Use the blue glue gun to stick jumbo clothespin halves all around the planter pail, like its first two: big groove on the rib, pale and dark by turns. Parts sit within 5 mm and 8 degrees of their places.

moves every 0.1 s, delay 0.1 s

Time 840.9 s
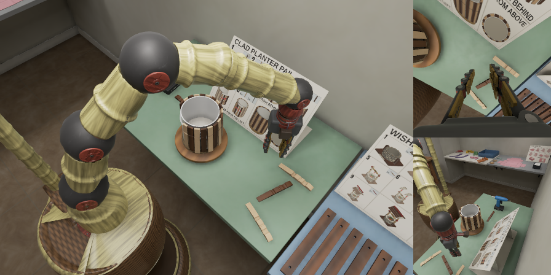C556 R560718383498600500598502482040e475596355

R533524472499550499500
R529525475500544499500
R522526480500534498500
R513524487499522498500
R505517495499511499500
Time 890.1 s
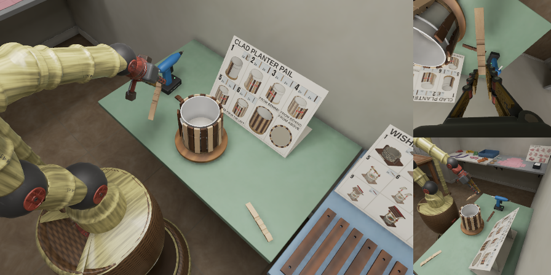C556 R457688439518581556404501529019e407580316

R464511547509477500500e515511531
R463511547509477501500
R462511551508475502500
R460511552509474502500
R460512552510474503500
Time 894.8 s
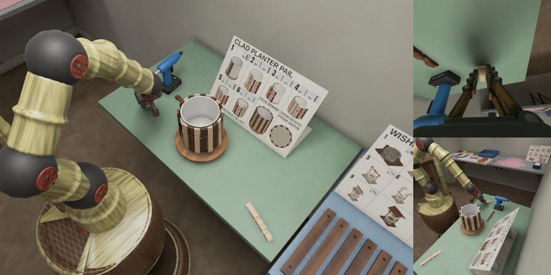C556 R437740457477587545411500455019e428599365

R499507500484499491500
R499506501484499492500
R500504501486500493500
R500503500489501494513
R500501499494500496500
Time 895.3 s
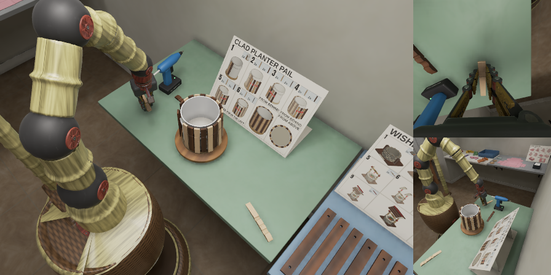C556 R437744458490598518411500455019e428593383

hold
hold
R500499498
hold
hold
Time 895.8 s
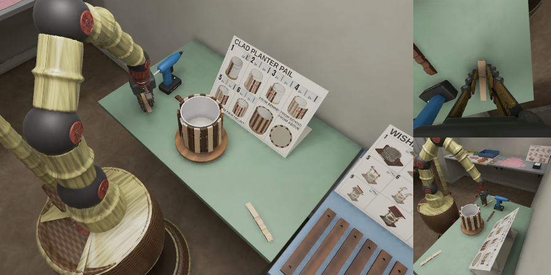C556 R437745458494599513411500455027e427594385

hold
hold
hold
R501491498
R499483497499500500540
R492473495493498497540
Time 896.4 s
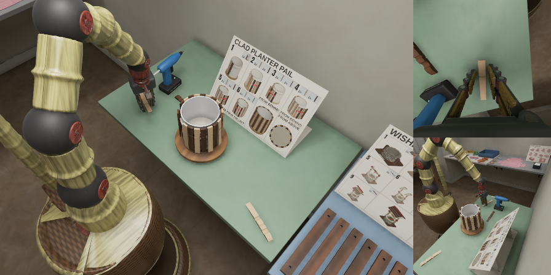C556 R437743458494599513411500455032e427593385

R484469495486494492540
R480470506476490485540
R480474518469487480540
R489479530469487477539
R499482537472488478500
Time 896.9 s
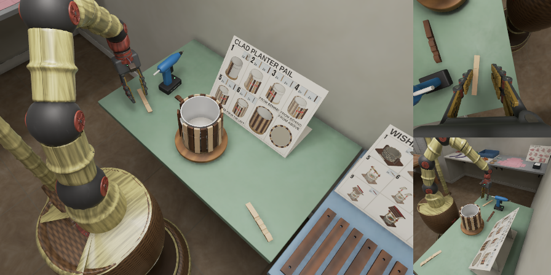C556 R429730459512598483418500443049e418594392

R506483539475489479500
R512485542479490480500
R516486545482490481500
R521488547484491482500
R525489548486492484500
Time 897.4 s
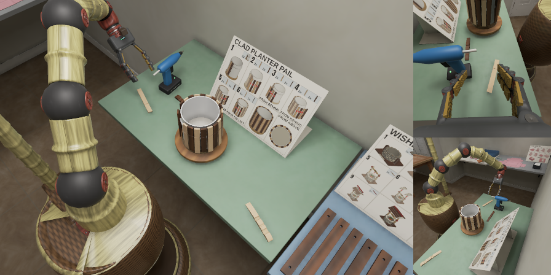C556 R433722482550572451430500428080e408620424

R524492542489493487500
R518493530493495490500
R511495516496497493500
hold
hold
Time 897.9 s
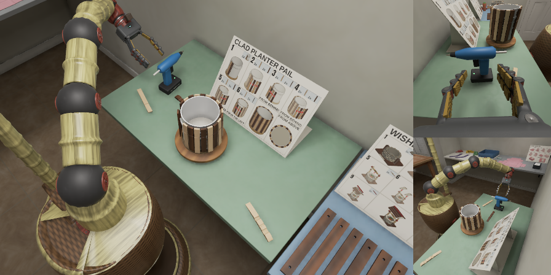C556 R443718501567551446437499422080e406645439

hold
hold
hold
hold
R500499498
R501499498
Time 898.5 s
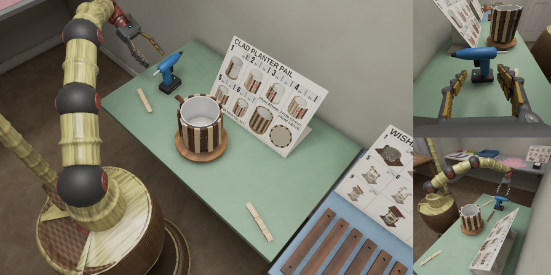C556 R443719501568550446438500422080e406646440

hold
hold
hold
R503501496500499500500
R507504492
R515508487500499500500
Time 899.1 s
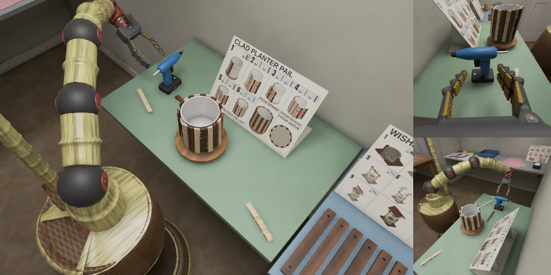C556 R444719501568550447438500421080e406646439

R520512483500498500500
R523515480
R523515481
R521513483
R518511485
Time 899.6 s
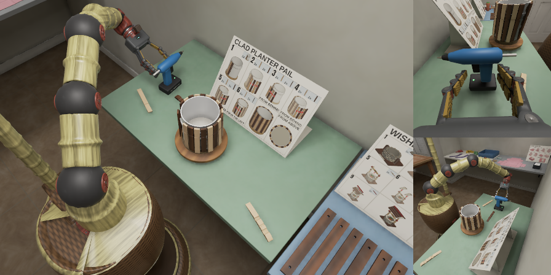C556 R454726493569550448440500420080e411640437

R512507489
R507503493
hold
hold
R500498499501500500483
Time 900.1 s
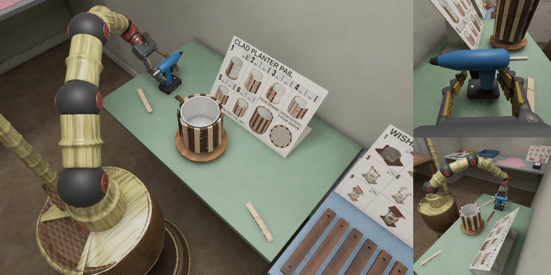C556 R459731489569550448440500420080e414639436

hold
hold
hold
hold
hold
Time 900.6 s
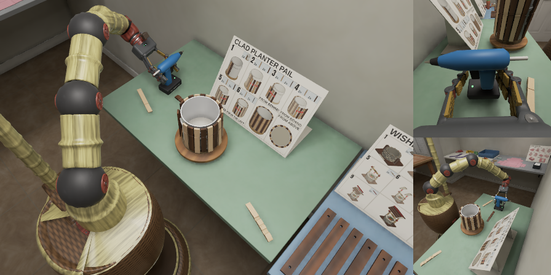C556 R459731489569550448440500420069e414639435

hold
hold
R500498498500499500491
hold
R500498498500500500500
hold
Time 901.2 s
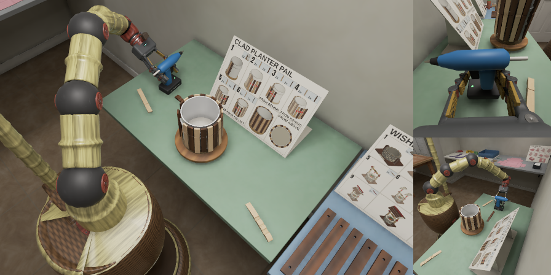C556 R459731489570550449441500420062e414638435

hold
R500499499500500500497
hold
hold
R500495499
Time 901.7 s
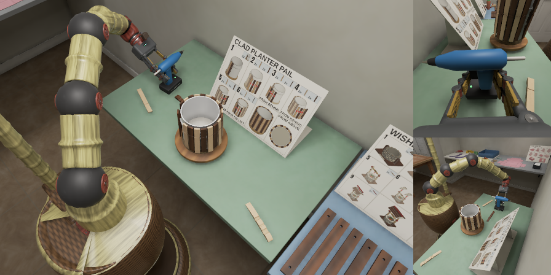C556 R459731489569550448440500420052e414639436

R500490497
R498483492500503500500
R496479483500507501500
R492480471499512501500
R489484461498517502500
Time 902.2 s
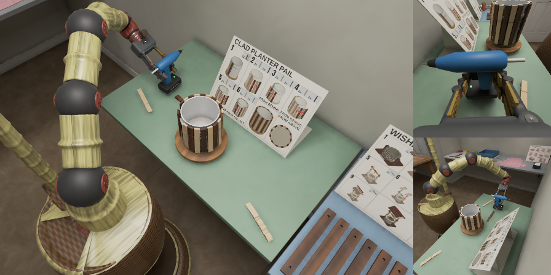C556 R458725485565551444435499424052e414635434

R486487454497521502500
R486488452498522503500
R486489450498523503500
R485488450498523503500
R485488451498523503500
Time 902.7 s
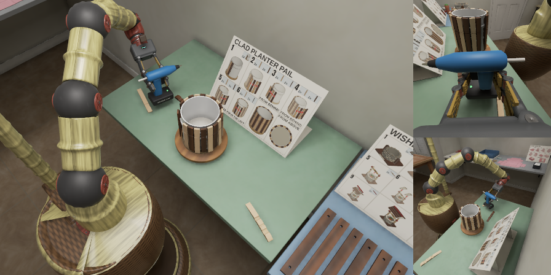C556 R451720461538551423412493452052e420626428

R485488451498523504500
R485488451498523504500
R486488452499523504500
R486489453499522504500
R487490457499520504500
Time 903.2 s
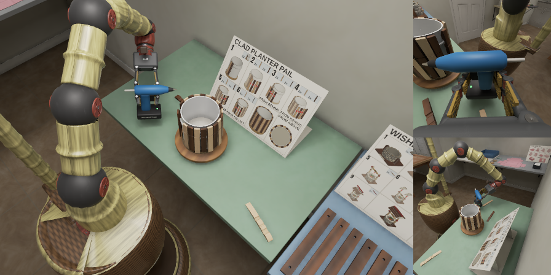C556 R444715438505550414402487486052e428614417

R489492467500515503500
R493494479500511502500
R496496489
hold
hold
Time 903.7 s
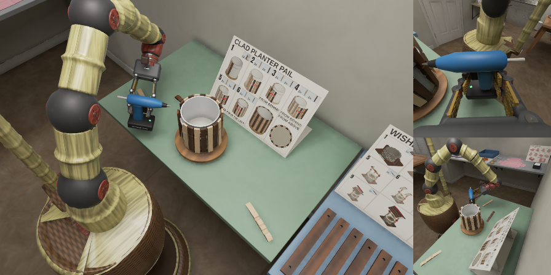C556 R439713423482550415402482510052e434607407

hold
R504498497e502507500
R508499496
R512500495
R515499495
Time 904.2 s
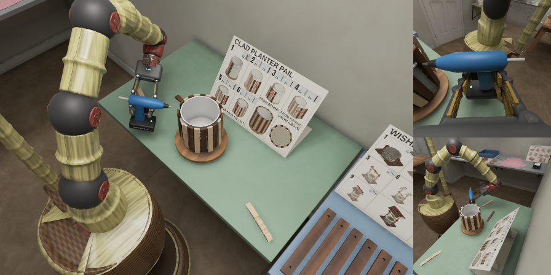C556 R441713423482549415402482510052e434608406

R513500494
R509500495
R505499497
hold
hold
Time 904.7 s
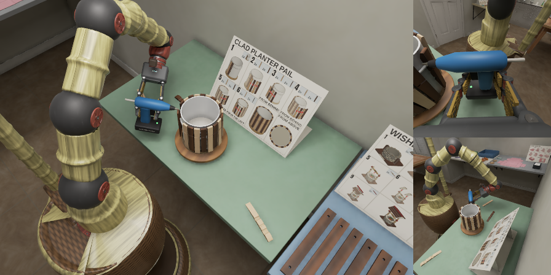C556 R446714421482549415402482510052e437608406

R500497499500500500497
hold
hold
hold
hold
R500498498500500500497
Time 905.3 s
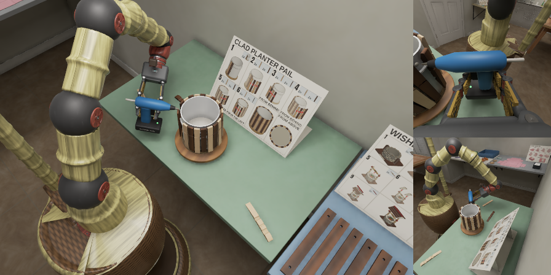C556 R447714421482549415402482510049e437608406

R500499498
R500502499
R500505499
R500507499
R500508499
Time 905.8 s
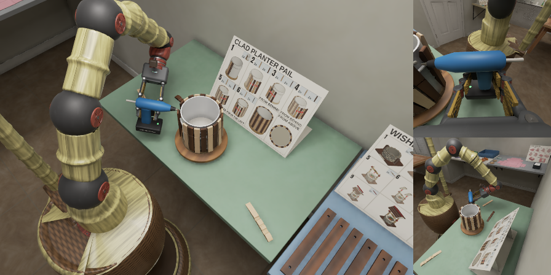C556 R446715421482549415402482510047e437609407

R500508499
R500509499
R500508498
R500507498500500500506
R500503498
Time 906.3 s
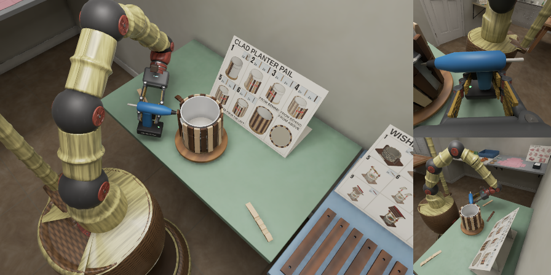C556 R446721421482549415402482510047e438612409

hold
hold
hold
hold
R496495500
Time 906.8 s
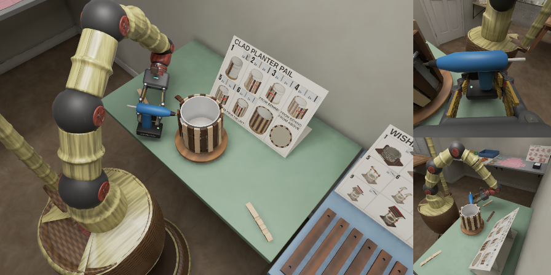C556 R446722421482549415402483510054e438612410

R492492501
R489489507501497499500
R490489516500493498500
R498494533500486497500
R508500547500479497500
